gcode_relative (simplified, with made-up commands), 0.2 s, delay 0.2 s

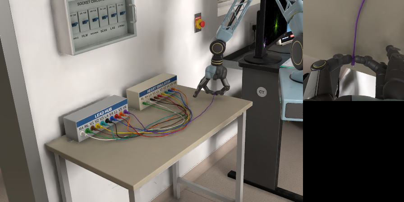R 482 -430 26, 6 -7 -100, 100 0 6, 4, tips 0 -15 157, 30 101 174, 0 12 159, -30 97 175. Base. Camera 259 1490 799, 27 -88 -38, -96 -27 -6

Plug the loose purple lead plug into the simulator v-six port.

G91 G1 X31.4 Y-3.5 Z10.6 A0.5 B-2.1 C12.4 S0.0
M100 (thumb) 0.0 0.9 -1.1
M100 (index) 0.0 -0.4 -0.2
